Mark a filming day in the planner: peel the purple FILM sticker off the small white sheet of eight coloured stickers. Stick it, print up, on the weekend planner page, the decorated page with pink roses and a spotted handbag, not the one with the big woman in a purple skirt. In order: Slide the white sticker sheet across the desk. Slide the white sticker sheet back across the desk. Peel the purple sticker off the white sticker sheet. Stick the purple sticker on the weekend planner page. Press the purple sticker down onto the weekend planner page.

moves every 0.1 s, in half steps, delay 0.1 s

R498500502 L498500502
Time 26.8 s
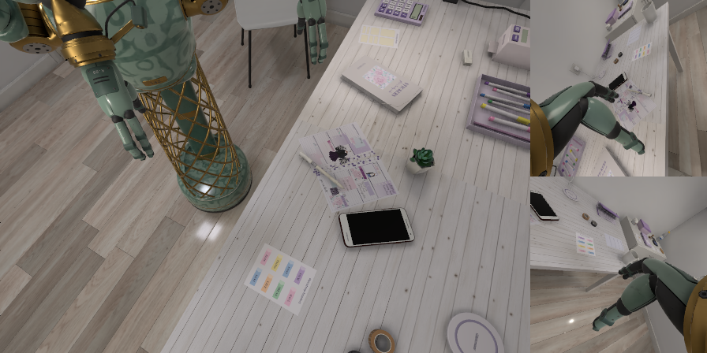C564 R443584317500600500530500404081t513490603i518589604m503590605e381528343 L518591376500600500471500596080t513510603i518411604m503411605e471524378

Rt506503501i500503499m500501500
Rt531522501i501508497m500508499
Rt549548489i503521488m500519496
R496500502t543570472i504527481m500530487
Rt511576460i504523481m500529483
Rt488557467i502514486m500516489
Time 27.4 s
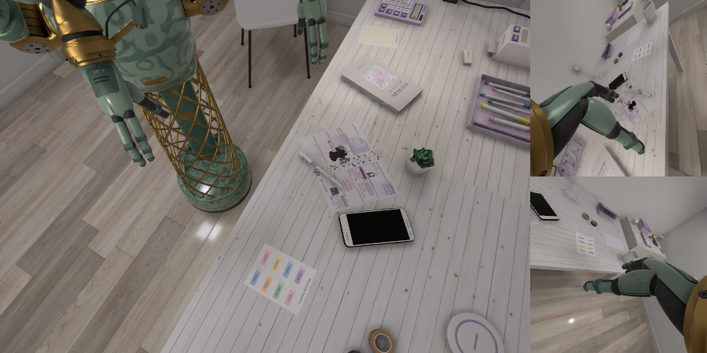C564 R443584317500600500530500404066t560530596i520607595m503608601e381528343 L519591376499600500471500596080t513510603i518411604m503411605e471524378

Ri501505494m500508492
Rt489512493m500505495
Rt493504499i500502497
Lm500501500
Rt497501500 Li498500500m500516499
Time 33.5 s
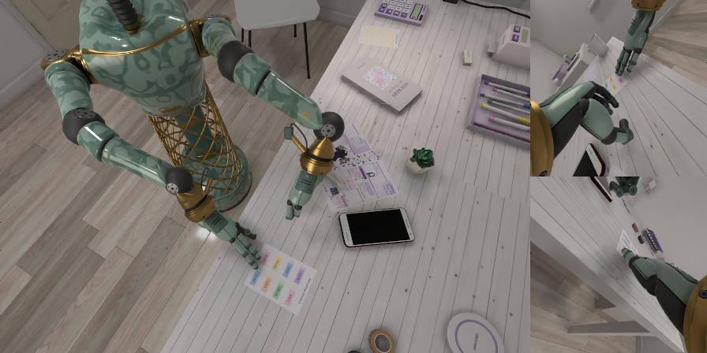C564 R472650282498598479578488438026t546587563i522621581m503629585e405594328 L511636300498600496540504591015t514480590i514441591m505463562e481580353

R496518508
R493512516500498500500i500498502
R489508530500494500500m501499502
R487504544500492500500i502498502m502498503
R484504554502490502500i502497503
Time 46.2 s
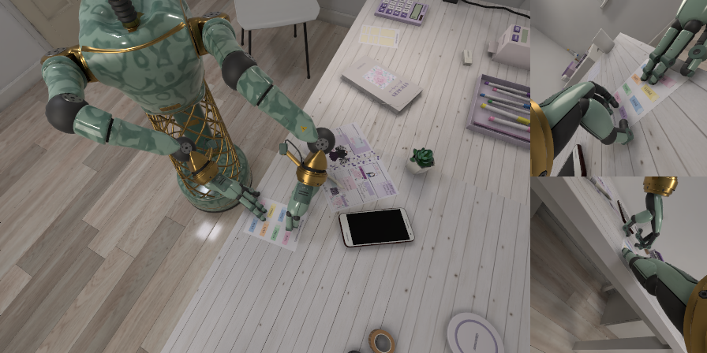C564 R474654306508597476585481451025t547587562i522621581m503628586e404587329 L510646295496599487533514593015t514480590i514441591m505463562e483587352

hold
hold
Ri502484513 L498506494t501495500
hold
L496504492
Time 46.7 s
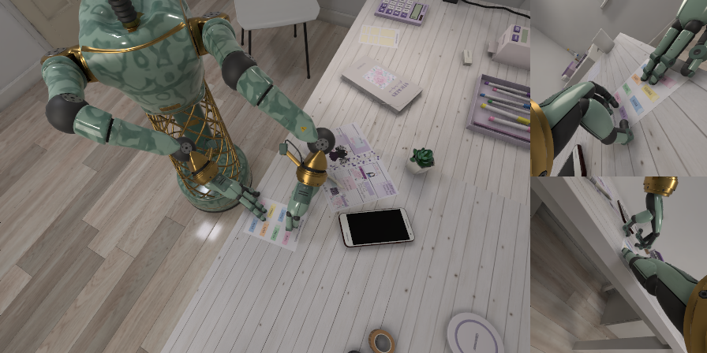C564 R474654306508597476585481451025t547587562i522621581m503629586e404587329 L510646295496599487533514593016t514481591i514441591m505463562e483587352

Ri502483514 L496504492
hold
Lt500497499
Lt500500499
hold
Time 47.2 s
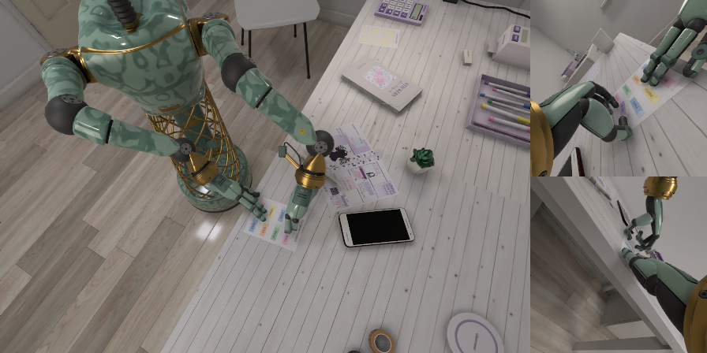C564 R474654306508597476585481451025t547587562i523621581m504629586e404587329 L509646294496599487533514593011t515476591i514441591m505463562e483587351

Rm504487512 Lt499502500
Lt499503500
L502502500t499503500
L504504500t500503500
Lt500503500
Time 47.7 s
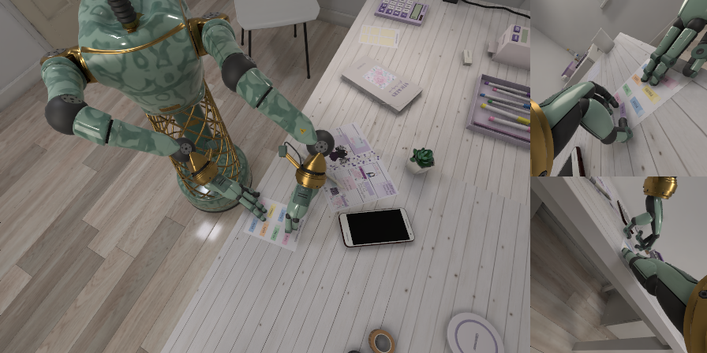C564 R474654306508597476585481451025t547587562i523621581m504629586e404587329 L510646294496599487533514593013t514478590i514441591m505463562e483587352

Ri501483515
Lt500502501
Rm503487512 Lt500501501
hold
hold
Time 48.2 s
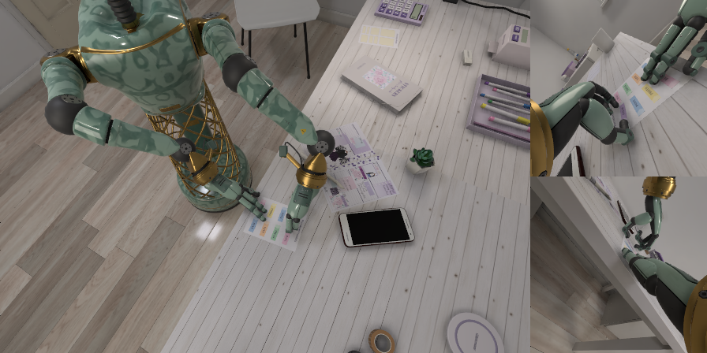C564 R474654306508597476585481451025t547587562i523621581m504629586e404587329 L510646294496599487533514593016t514481591i514441591m505463562e483588352

Ri501482515 L500500498
L500496498
L500496496t500499500
L498494494
Ri501482514 L498492496
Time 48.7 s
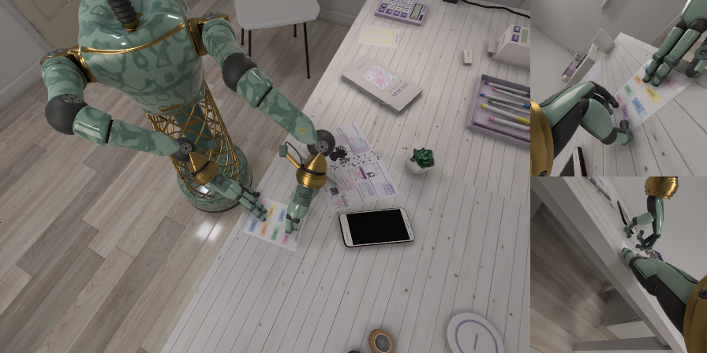C564 R474654306508597476585481451025t547587562i523621581m504629586e404587329 L510645294496599487533514593016t514481591i514441591m505463562e483587352

L500490496
Rm504487511 L500488496
L500486496
L500490498t501499499
Ri501483515
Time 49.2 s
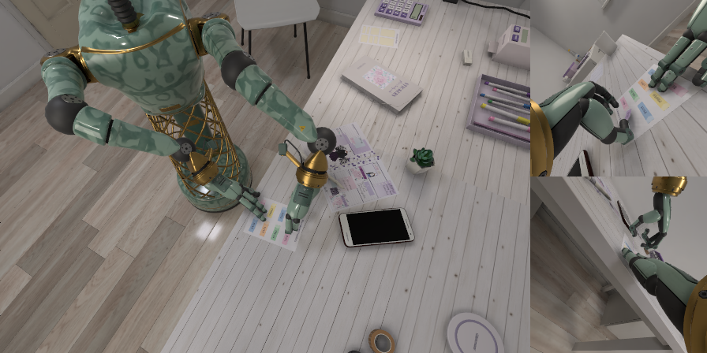C564 R474654306508597476585481451025t547587562i523620581m504628586e404587329 L510642293496599487533514593015t514480591i514441591m505463562e483586352

Rm504488511
hold
hold
Lt499500500
Ri500482515m504487512 L500502498
